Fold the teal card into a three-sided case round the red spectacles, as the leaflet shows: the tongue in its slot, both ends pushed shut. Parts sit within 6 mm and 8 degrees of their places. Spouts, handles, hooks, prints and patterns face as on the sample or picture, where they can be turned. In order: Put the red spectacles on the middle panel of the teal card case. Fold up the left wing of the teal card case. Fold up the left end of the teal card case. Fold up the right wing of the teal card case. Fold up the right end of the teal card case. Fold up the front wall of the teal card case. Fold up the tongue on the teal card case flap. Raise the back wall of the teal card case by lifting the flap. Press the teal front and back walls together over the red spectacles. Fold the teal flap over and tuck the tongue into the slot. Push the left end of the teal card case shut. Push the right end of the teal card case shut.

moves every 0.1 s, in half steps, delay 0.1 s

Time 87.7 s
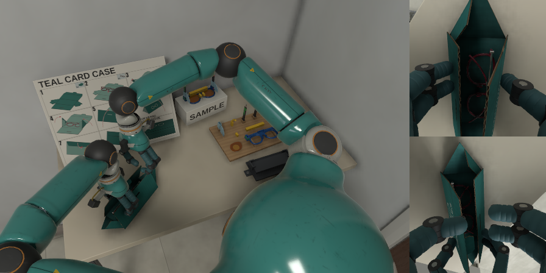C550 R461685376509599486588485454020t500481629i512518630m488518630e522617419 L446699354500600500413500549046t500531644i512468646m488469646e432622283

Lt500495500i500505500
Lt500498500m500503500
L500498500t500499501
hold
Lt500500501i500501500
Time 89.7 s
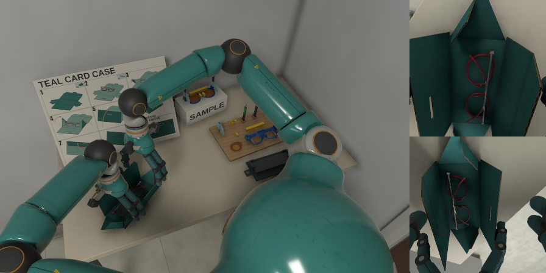C550 R463684372501598482588491454112t500435646i512563647m488564647e526616422 L446699354500600500413500549126t500578644i512429647m488424645e432623283

R504492495499500506500
R505492497
R503492498498502504500
R502492496498502504500 Lm500501500
R504494495498500504500
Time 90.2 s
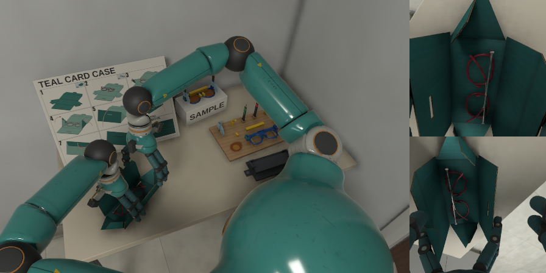C550 R464682371497598481588493453112t500435646i512563647m488564647e528615423 L446699354500600500413500549126t500575645i512426647m488425646e432623283

R504496495498500504500 Lm500502500
R505498497 L498500501m500501500
R506498494499500503500
R504500492498500504500 Lm500499500
R504500495498500504500
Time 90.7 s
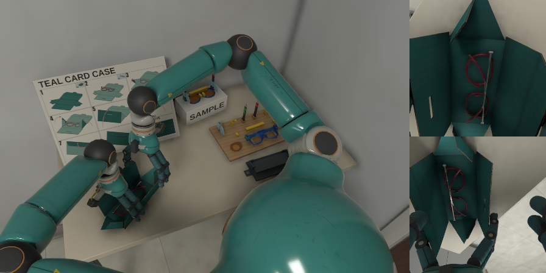C550 R465681369494598480588496453112t500435646i512563647m488564647e530614424 L446699354500600500413500549126t500575645i512426647m488427646e432623283

R504502495498500504500
R504502495498502504500
R506502494499502503500
R506500494499500503500
R503500493498500504500
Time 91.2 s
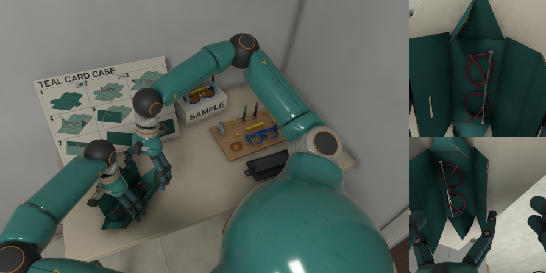C550 R467681368491597478588498453112t500435646i512563647m488564647e532614426 L446699354500600500413500549126t500575645i512426647m488425646e432623283

R504502495498500504500
R504502495499500503500 L498500501
hold
hold
R500500500
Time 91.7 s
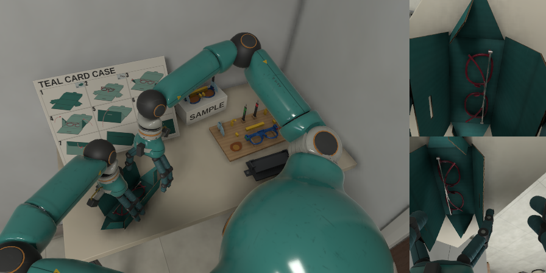C550 R467681367489597477588499453112t500435646i512564647m488564647e532614426 L446699354500600500413500549126t500575645i512426647m488425646e432623283

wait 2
R503522498498502501500
R506544494498504501500
R503556491498506501500
R495558489498504501500
R487556487
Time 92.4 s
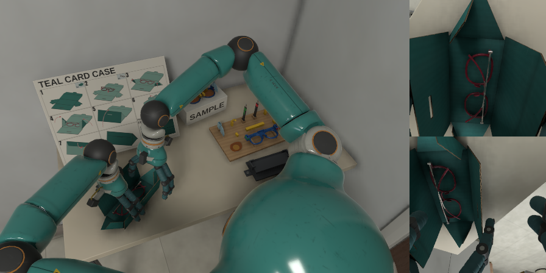C550 R468692365487596476587500450112t500435646i512564647m488564647e530618427 L446699354500600500413500549126t500575645i512426647m488425646e432623283

R482554488
R481546489
R482536491
R484530491
R488524493e487508492
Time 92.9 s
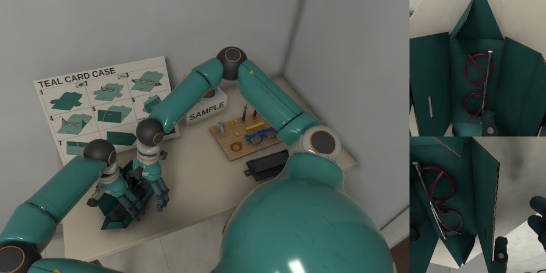C550 R463704362487596476587500450112t500435646i512564647m488564647e524625424 L446699354500600500413500549126t500575645i512426647m488425646e432623283

R495516496e494500494
R497504499
hold
hold
R496506493
R491512489499500498500
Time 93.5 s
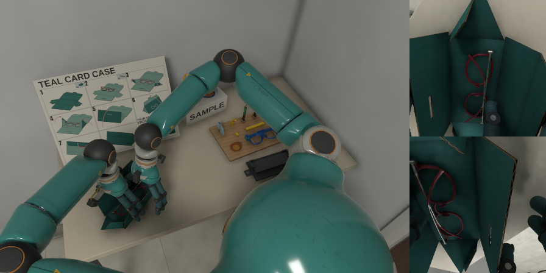C550 R462706361487596476587500450112t500435646i512564647m488564647e523625423 L446699354500600500413500549126t500575645i512426647m488425646e432623283

R492518491
R496518493
R498512497
R502506499
R504504499
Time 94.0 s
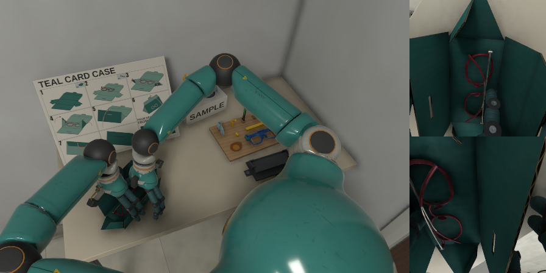C550 R461709359488596476587499450112t500435646i512564647m488564647e520627421 L446699354500600500413500549126t500575645i512426647m488425646e432623283

R507502496
R507500496
R507500496
hold
R503500498
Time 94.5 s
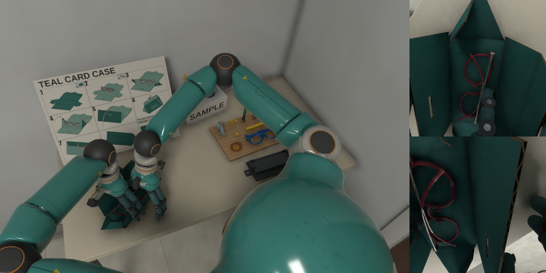C550 R463710358488596476587499450112t500435646i512564647m488564647e520627422 L446699354500600500413500549126t500575645i512426647m488425646e432623283

hold
hold
hold
R497498499496502501500
R495498496492502503500
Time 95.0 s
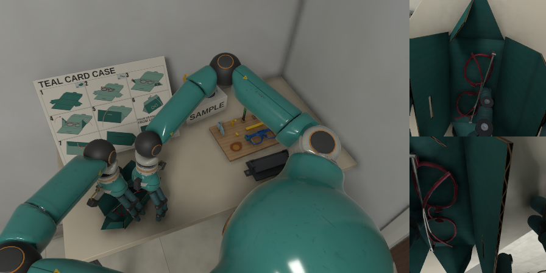C550 R463710358487596476587499450112t500435646i512564647m488564647e521627422 L446699354500600500413500549126t500575645i512426647m488425646e432623283

R497500495492500503500
R497500492492500503500
R497500492495500503500
R497500495497500502500
R498500497
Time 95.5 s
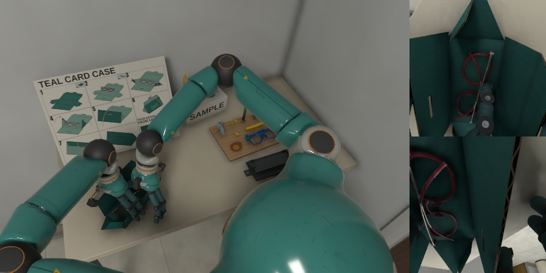C550 R462710356485594470587498450112t500435646i512564647m488564647e522629423 L446699354500600500413500549126t500575645i512426647m488425646e432623283

hold
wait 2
R502500499
R503500498
R503496501
R501490504
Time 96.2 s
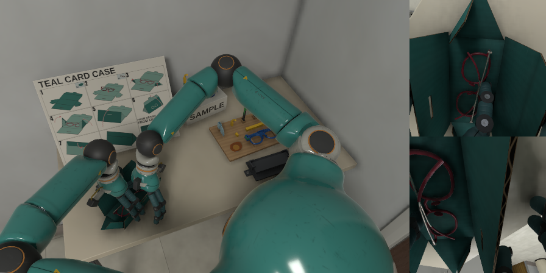C550 R462710355485594469587498450112t500435646i512564647m488564647e521629423 L446699354500600500413500549126t500575645i512426647m488425646e432623283

R504482507
R511478509
R534484511
R553494511
R556504508
